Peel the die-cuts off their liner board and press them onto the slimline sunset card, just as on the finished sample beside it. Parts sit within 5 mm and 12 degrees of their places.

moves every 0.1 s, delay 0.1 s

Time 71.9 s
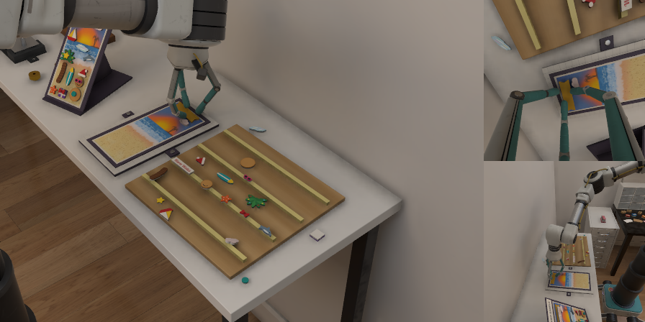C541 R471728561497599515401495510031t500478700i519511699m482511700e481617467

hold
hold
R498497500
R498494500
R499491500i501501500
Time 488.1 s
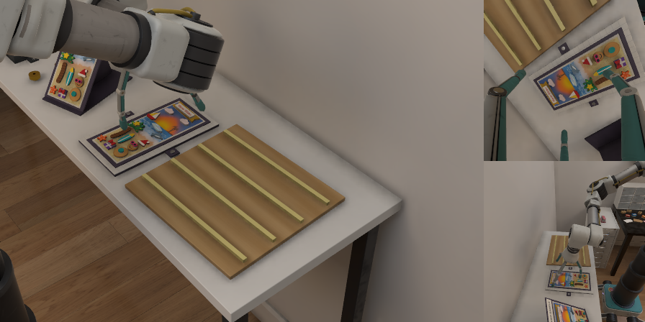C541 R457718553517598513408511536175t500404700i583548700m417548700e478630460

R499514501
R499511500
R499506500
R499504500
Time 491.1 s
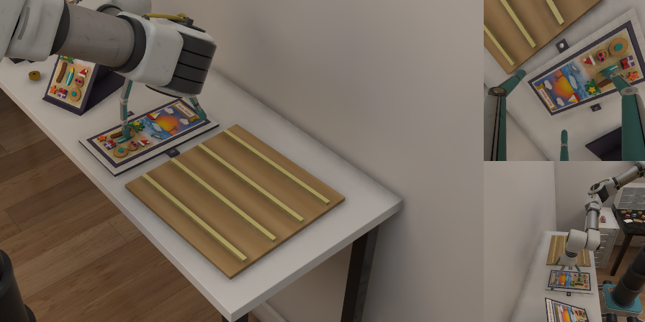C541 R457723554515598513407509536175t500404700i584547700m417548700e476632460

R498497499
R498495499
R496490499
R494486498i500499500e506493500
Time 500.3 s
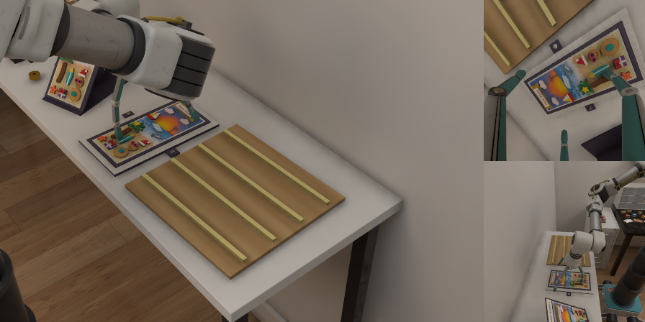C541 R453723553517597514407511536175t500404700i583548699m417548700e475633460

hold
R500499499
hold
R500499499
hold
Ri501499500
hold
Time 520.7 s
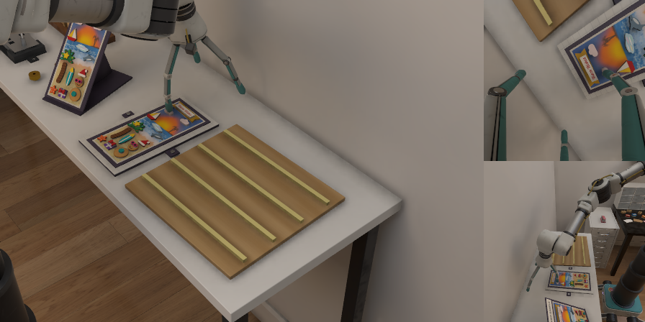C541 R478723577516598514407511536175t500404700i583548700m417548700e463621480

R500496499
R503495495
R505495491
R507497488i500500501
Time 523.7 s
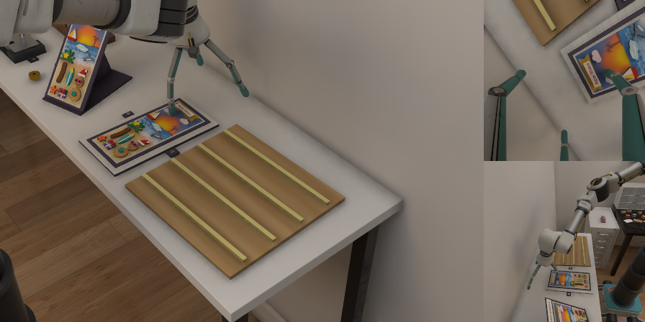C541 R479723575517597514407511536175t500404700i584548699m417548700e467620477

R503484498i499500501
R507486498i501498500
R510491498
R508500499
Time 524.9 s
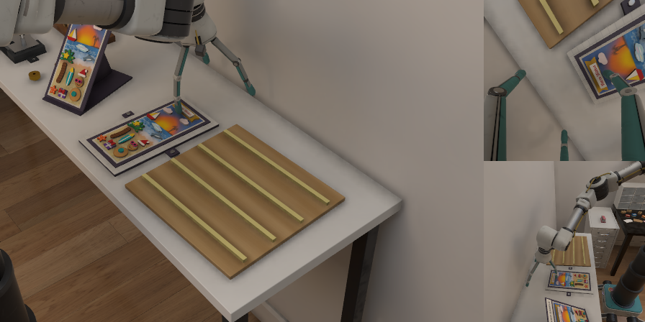C541 R483722574517597514407511536175t500404700i583548700m417548700e469620477

R501499502
R502499502
hold
R501499501
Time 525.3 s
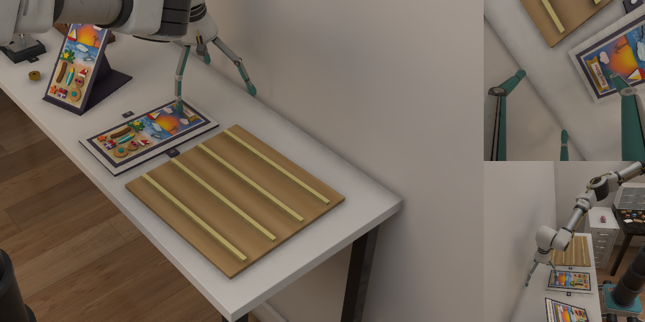C541 R484722575517597514407511536175t500404700i584548700m417548700e468620478

hold
hold
hold
R498497499
R496494497
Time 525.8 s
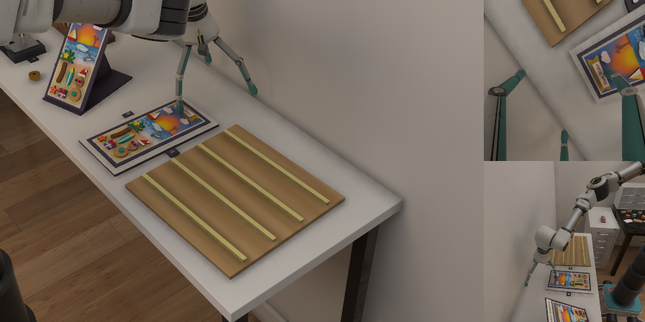C541 R484722575517598514407511536175t500404700i585549699m417548700e467620478

R491491493
R485489487
R479491482
R476494480e519499483
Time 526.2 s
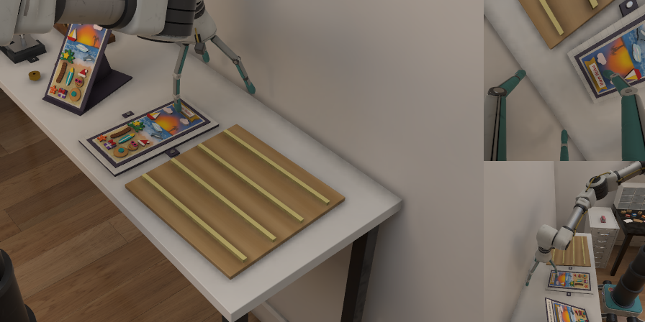C541 R482719573517597514407511536175t500404700i584548700m417548700e472619474

R474497478e516500484
R474498477e515501484
R473499477
R474500478
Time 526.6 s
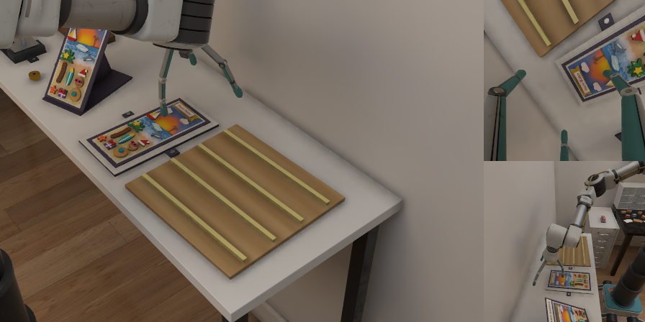C541 R474718566518597515407511536175t500404700i584548700m417548700e478620468

R480506484
R489512491
R495513496
R497510499
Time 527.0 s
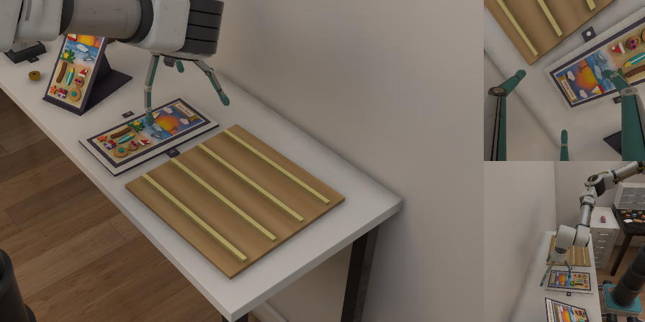C541 R469721561517597514407511536175t500404700i584548700m417548700e478622466

R498505500
hold
R500500501
R502499502
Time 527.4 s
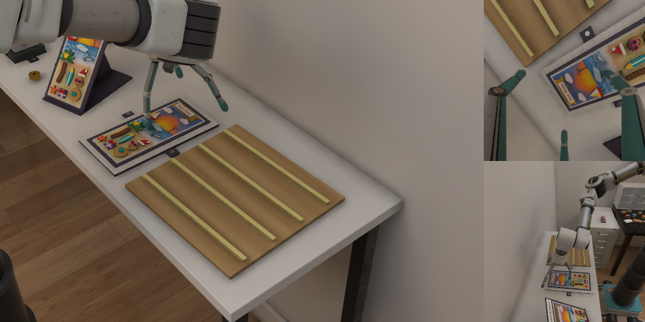C541 R468723561517597514407511536175t500404700i584548700m417548700e478623466

R502499502
R502499502
R502499501
R502499501
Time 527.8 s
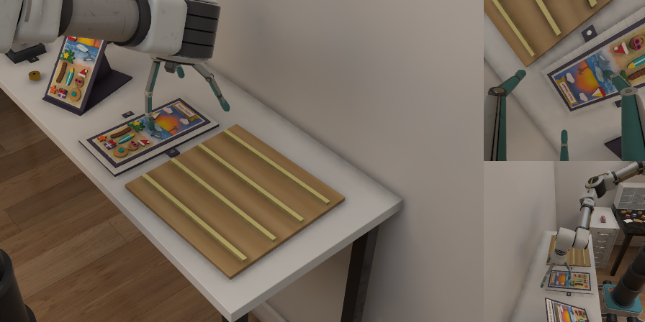C541 R469723561517597514407511536175t500404700i584548700m417548700e478623466

R501499501
hold
hold
hold
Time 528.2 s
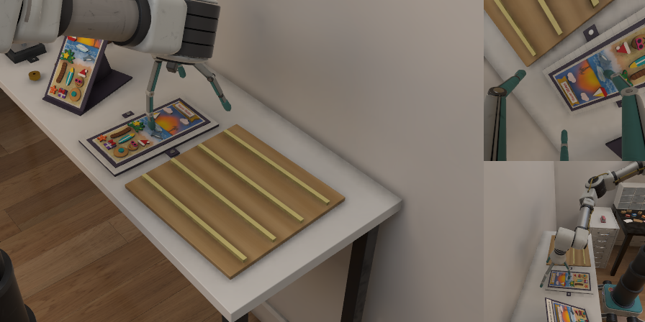C541 R470723561517597514407511536175t500404700i584549699m417548700e478623466

hold
hold
R499499501i498498501
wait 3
R498498500
R496495499i497498501
R492489500
R487485501i499499500
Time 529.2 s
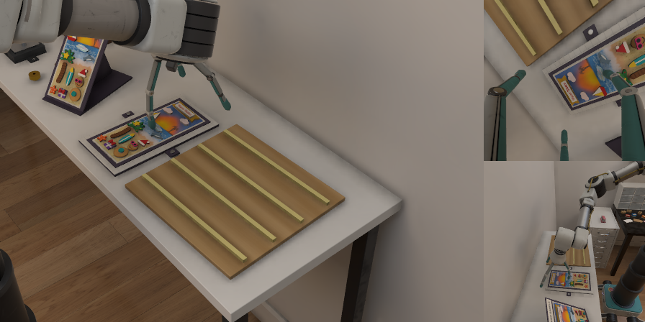C541 R469722561517597514407511536175t500404700i582547700m417548700e478622466

R479486503i501501500
R473491504
R469496505
R469499505
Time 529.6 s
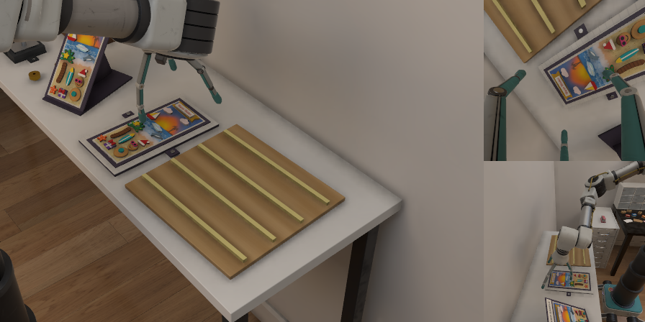C541 R462718563517597514407511536175t500404700i583548700m417548700e476622468

R477504503
R486508502
R494509501
R497507500
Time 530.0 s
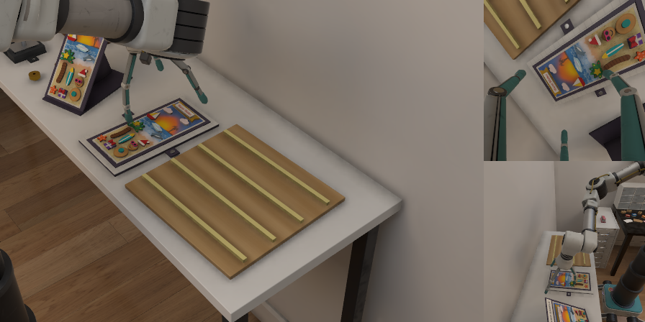C541 R457720563517597514407511536175t500404700i583548700m417548700e473623470

R498504500
hold
R500500500e500497502
R502500500
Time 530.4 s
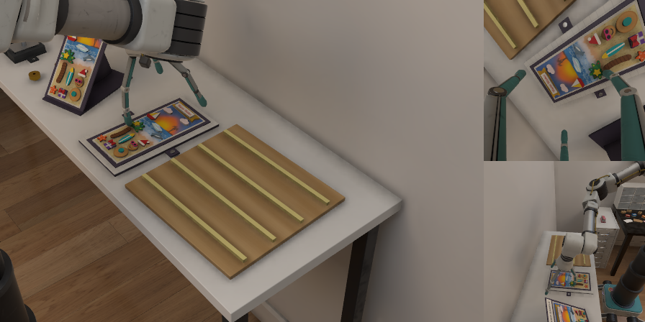C541 R456722563517597514407511536175t500404700i583548700m417548700e473624470

R503499501
R503500500
R502499500
R502499500
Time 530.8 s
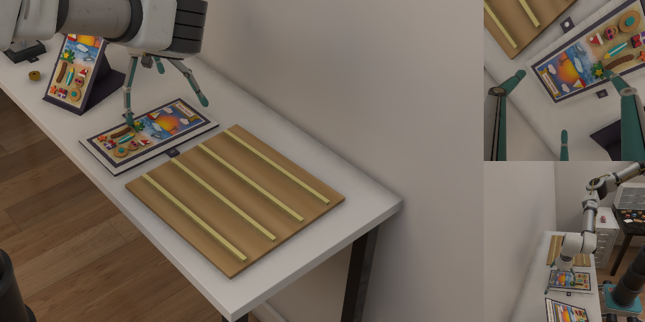C541 R458722564517597514407511536175t500404700i584549700m417548700e473623470

Ri500499500
hold
Ri499498500
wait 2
R498499500
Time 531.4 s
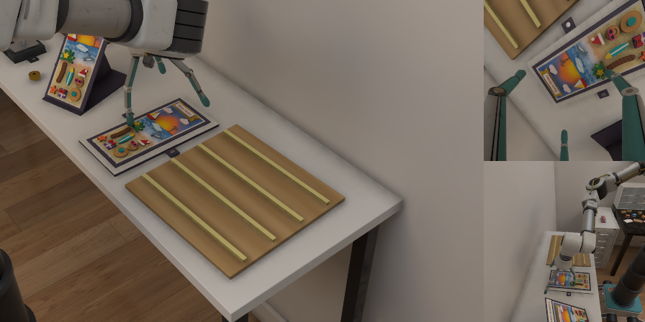C541 R458722564517598514407511536175t500404700i584549699m417548700e473623470

R497499500i498498501
R496499500
R496499500i498498501
R498496501
R503494504
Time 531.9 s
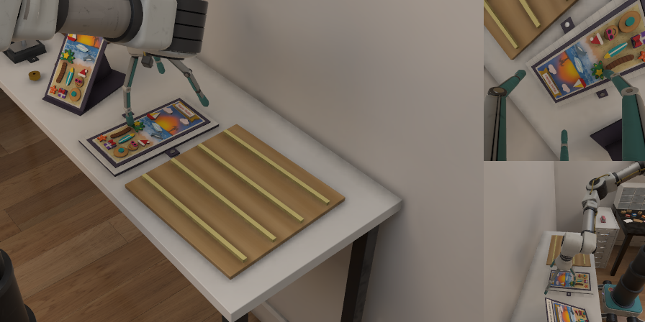C541 R457721564517597514407511536175t500404700i583548700m417548700e473623470

R517493515
R532496525i501501500
R543497534
R545498536
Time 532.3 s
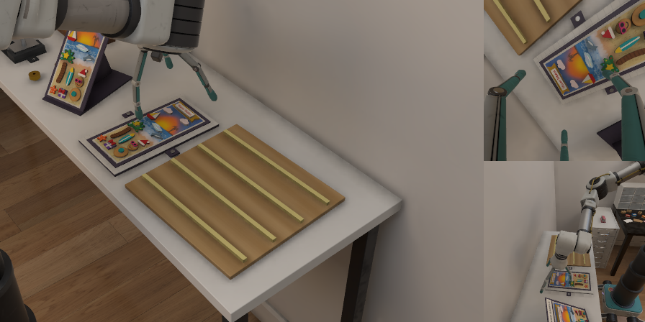C541 R466720570517598514407511536175t500404700i584548700m417548700e471621474

R539500530
R528501522
R516503513
R507503506
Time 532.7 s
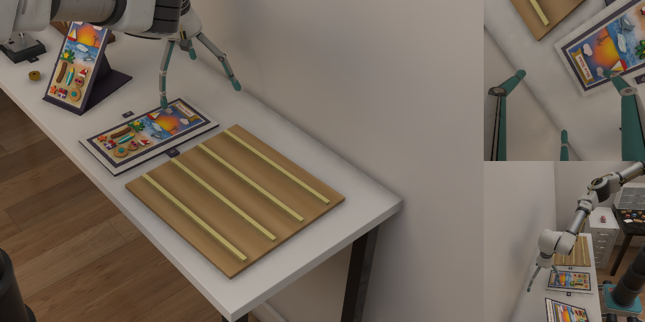C541 R477721578517598514407511536175t500404700i584548700m417548700e463620481

R502503502
R500503500
hold
R499501499
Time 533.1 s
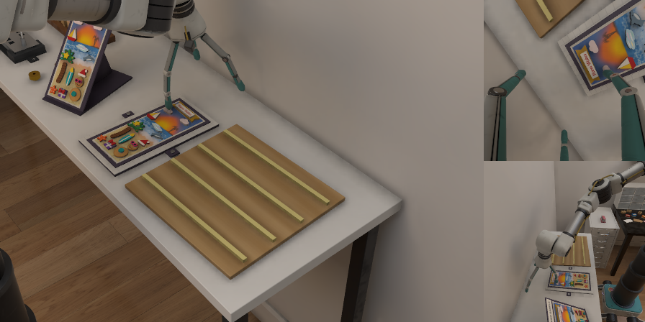C541 R477722579517597514407511536175t500404700i584548700m417548700e461621481

hold
R499500499
hold
hold
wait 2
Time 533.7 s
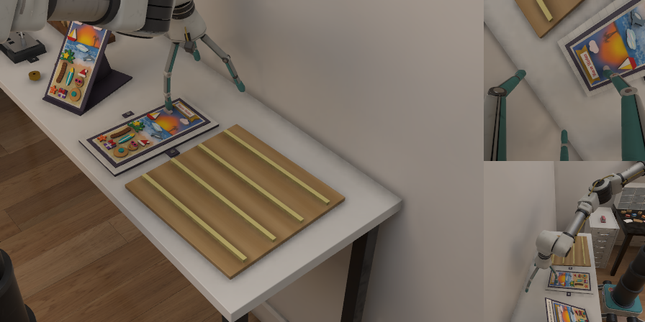C541 R477722579517598514407511536175t500404700i584548700m417548700e461621481

R498500500
hold
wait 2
R499500499
Ri499501499
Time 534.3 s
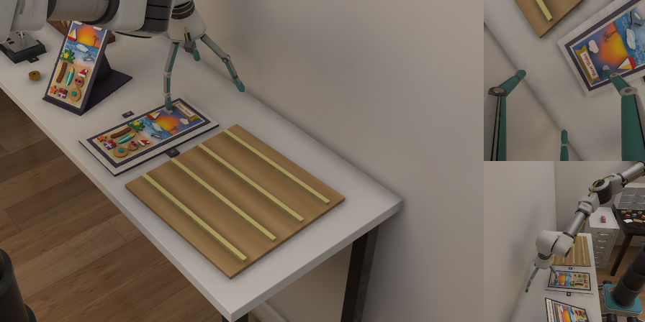C541 R477722579517598514407511536175t500404700i583548700m417548700e461621482

R499501499
Ri500501499
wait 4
Ri501501501
hold
hold
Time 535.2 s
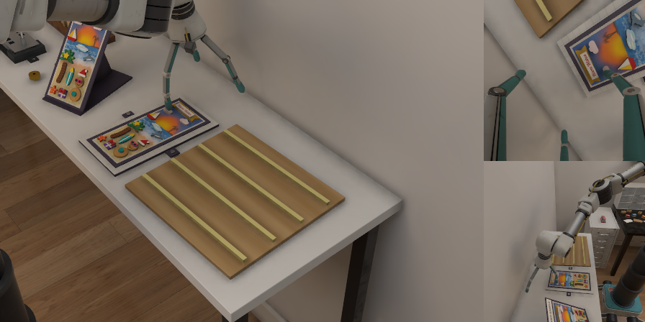C541 R477723579517598514407511536175t500404700i583548699m417548700e461621482

R499501500
hold
hold
R499500500i501501499
R499499500
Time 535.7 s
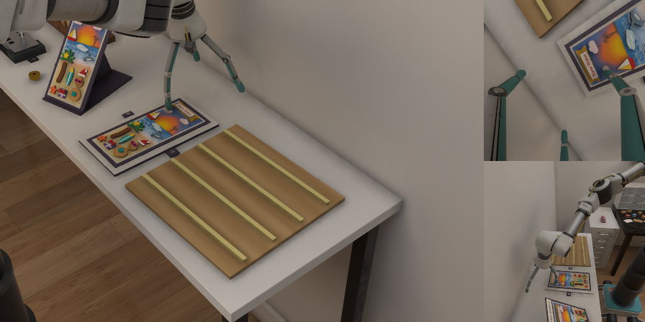C541 R477723579516598514407510536175t500404700i583548700m417548700e460621482

R499498500
R499496499
R500495499
R500496498
R500498498
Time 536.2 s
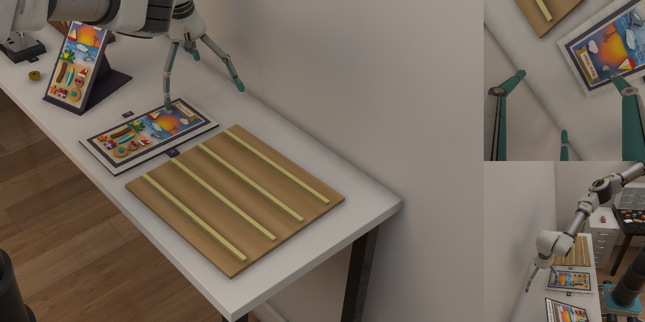C541 R477722579517597514407511536175t500404700i584549699m417548700e462620481

R499500498
R499501499
hold
hold
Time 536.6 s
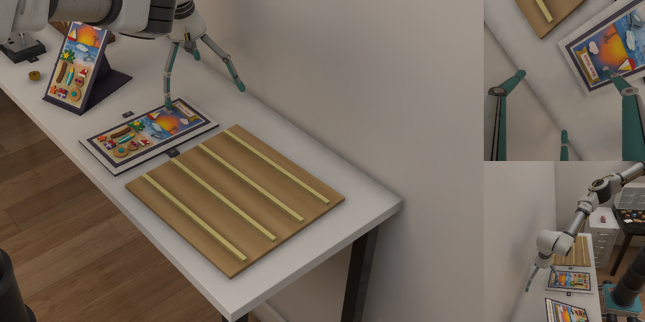C541 R478722578517597514407511536175t500404700i584549699m417548700e462621481

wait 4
R499500499
hold
hold
Ri500499500
hold
R499500500
hold
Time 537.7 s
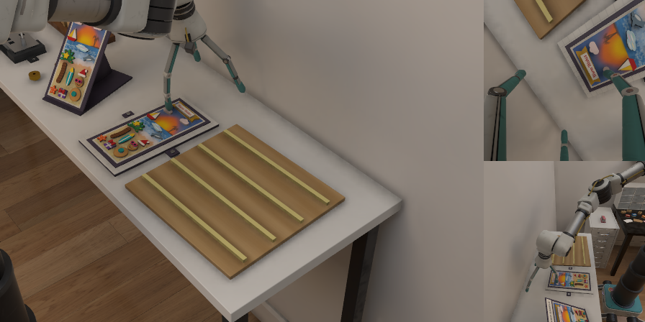C541 R478722578517598514407511536175t500404700i583549699m417548700e462621481

hold
hold
Ri499499501
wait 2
R499501500
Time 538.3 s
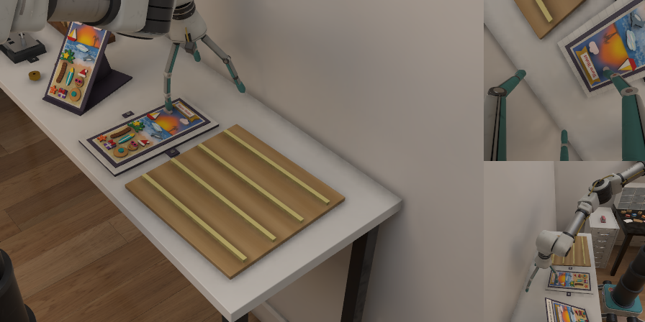C541 R478723578517598514407511536175t500404700i584548700m417548700e461621481

hold
hold
hold
R498500499
R498499499
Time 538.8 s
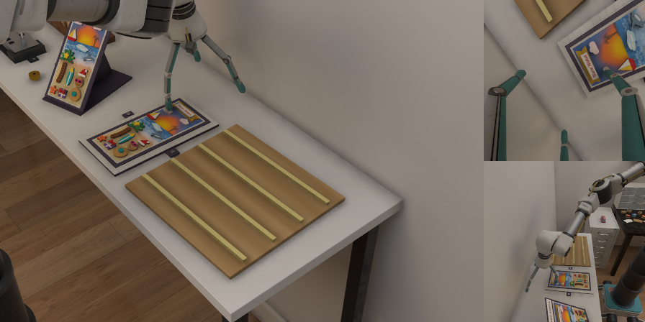C541 R478723578516598514407511536175t500404700i584548700m417548700e461621481

R499497499
R498496499i500499500
R494495496e510497496
R489496492i501500500e513497493
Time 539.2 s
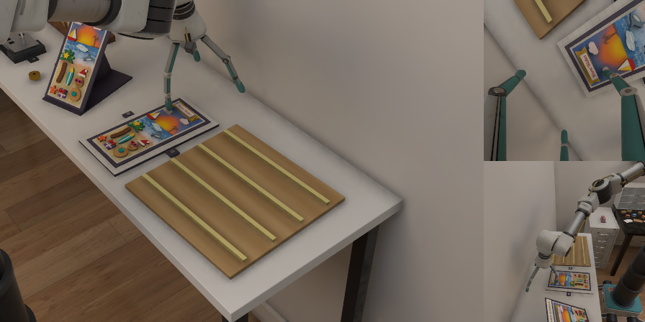C541 R477722578517598514407511536175t500404700i583547700m417548700e463621480

R488498491
R490500492
R494503495
R496504497
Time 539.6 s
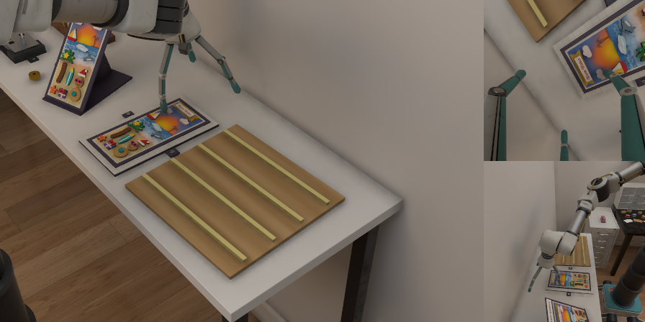C541 R474722576517597514407511536175t500404700i584548700m417548700e466620478

hold
hold
R499499500
hold
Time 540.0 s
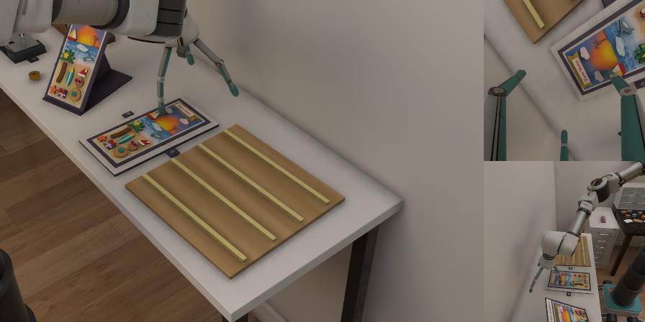C541 R474723575517597514407511536175t500404700i584548700m417548700e466621478

hold
R499498500
R500498501
hold
R500498501
R500498501
R501498501
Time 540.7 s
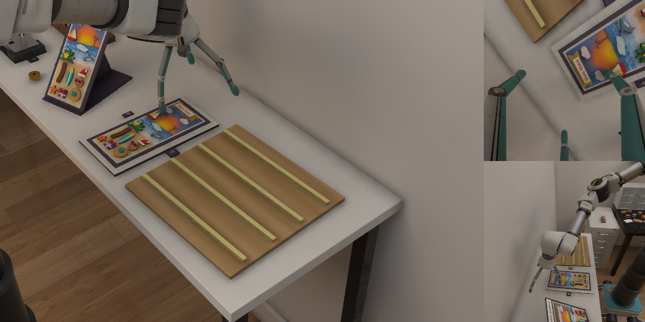C541 R474723576517597514407511536175t500404700i584548700m417548700e465621479

R501499501
hold
hold
R499499500
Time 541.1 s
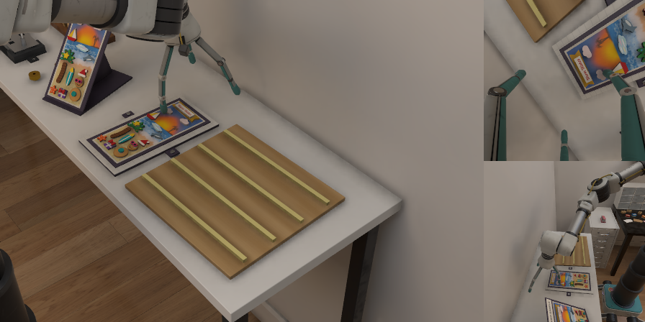C541 R475723576517597514407511536175t500404700i584548700m417548700e465621479

Ri499500500
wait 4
R498499499
R497499498
R497498497
R498496498
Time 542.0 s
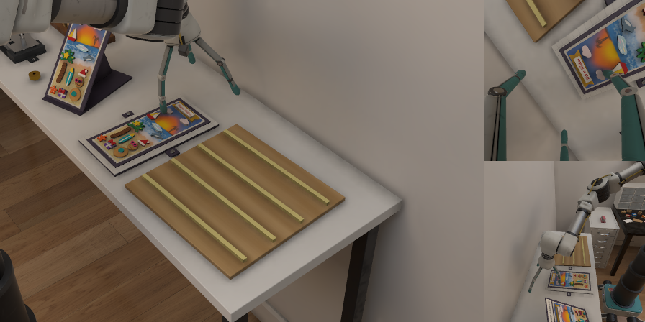C541 R474723576517597514407511536175t500404700i583548700m417548700e465621479

R499493497
R498489490
R495487481
R494489472
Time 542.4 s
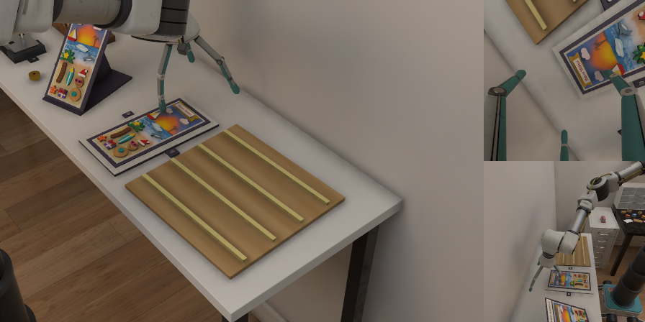C541 R474720573517597514407511536175t500404700i583548700m417548700e470620476

R493492466
R493496463
R493498461
R492499461
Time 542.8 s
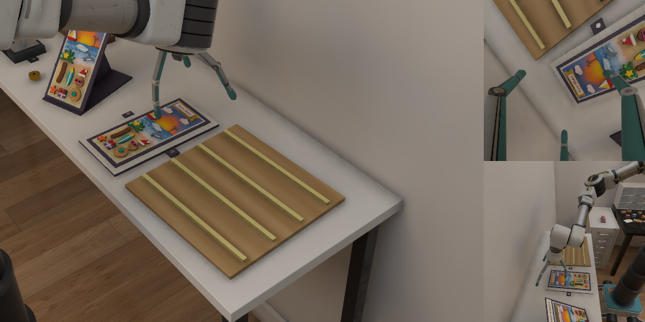C541 R472718562517597515407511536175t500404700i583548700m417548700e479620466

R493500463
R494506473
R496512485e504504492
R497513494
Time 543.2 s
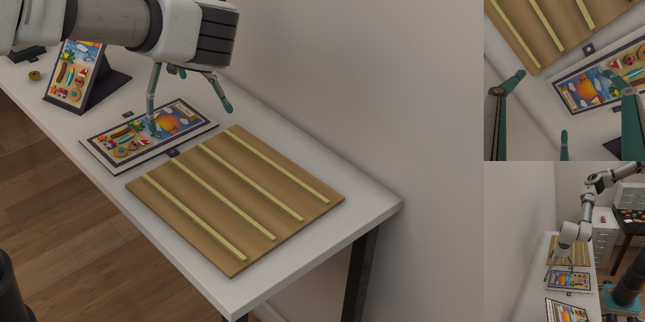C541 R471720553517597515407511536175t500404700i583548700m417548700e484622459

R498510499
hold
R499502500
R500500501
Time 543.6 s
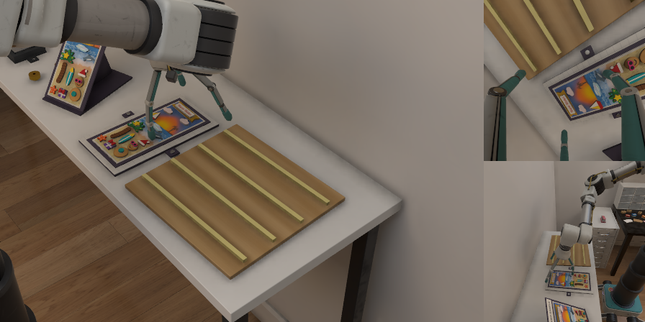C541 R470723552517597514407511536175t500404700i583548700m417548700e484622459

R501499502
R501499503
R501499503
R500499503
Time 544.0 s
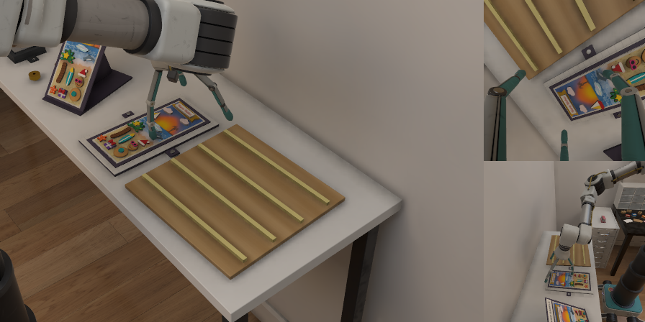C541 R471723553517597514407511536175t500404700i583548700m417548700e484622459

R500499503
hold
hold
Ri499500500
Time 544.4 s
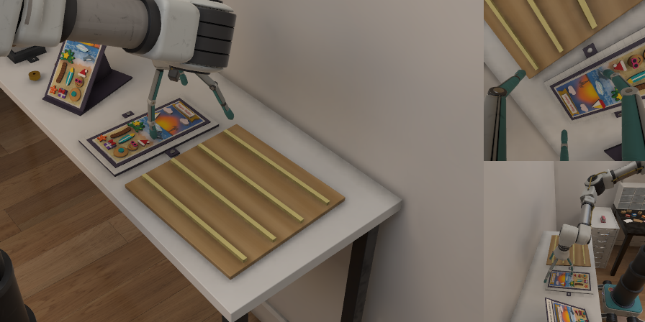C541 R471723554517597514407511536175t500404700i585548699m417548700e483622460

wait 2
R498499499i498500501
R497499498
R497499497
R497497497
R498488498
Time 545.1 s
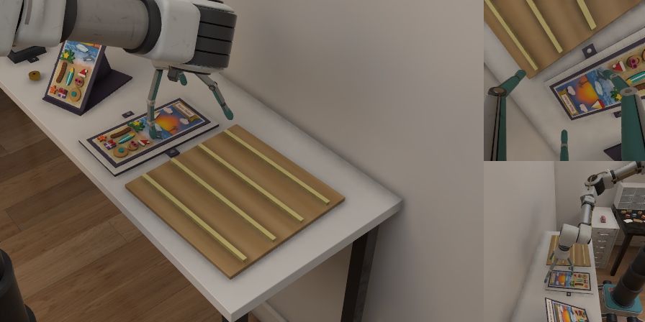C541 R471723553517597514407511536175t500404700i583548700m417548700e484622459

R498479499i501500500
R495476497499500501500
R490477492498500502500
R482472485496500504500
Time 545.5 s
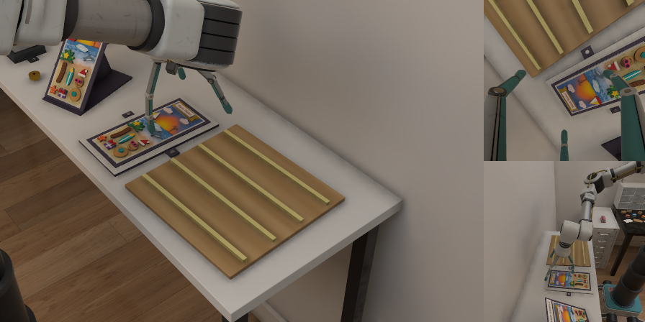C541 R470717552516598514407511536175t500404700i584548700m417548700e486620458

R474464477495500506500
R469457471493500507500
R466453468493500508500e516479490
R465453467492500509500
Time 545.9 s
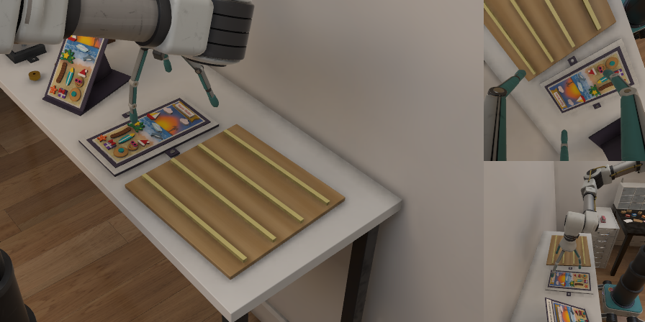C541 R461704543510599508407506536175t500404700i584548700m417548700e490615455

R466455469492500509500
R472463474494500507500
R479473482495500505500
R487484489
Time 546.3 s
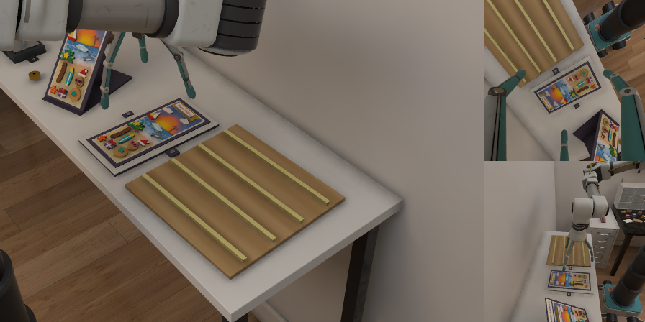C541 R451692534501600502407501535175t500404700i584548700m417548700e494610453

hold
hold
hold
hold
hold
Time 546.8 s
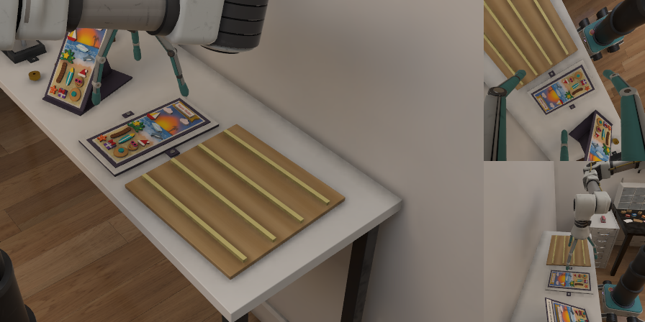C541 R450690533500600500406500535175t500404700i584548700m417548700e494609453

hold
hold
R498499501
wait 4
R499503503
R500508506501500498500
R502518512503500497500
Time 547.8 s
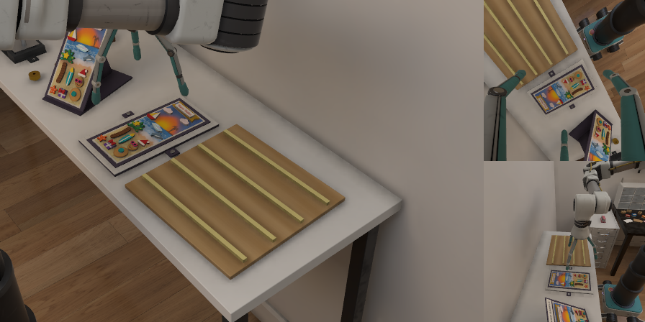C541 R450691533500600500407500535175t500404700i584548700m417548700e494609454

R504526518504500495500
R506532523505500494500
R506535526506500493500
R506537526506500493500
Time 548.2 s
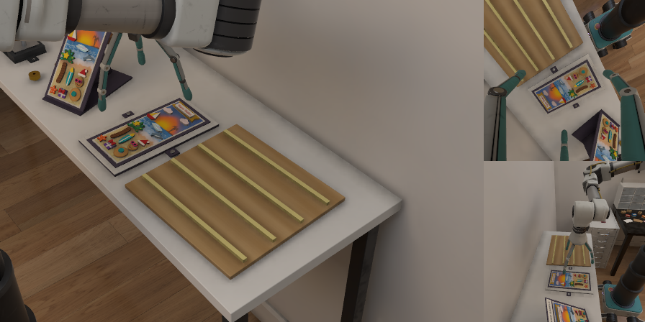C541 R452699539505600504407503536175t500404700i584548700m417548700e490614457

R506537526506500492500
R506537526506499492500
R506535525506499493500
R504528520505500494500
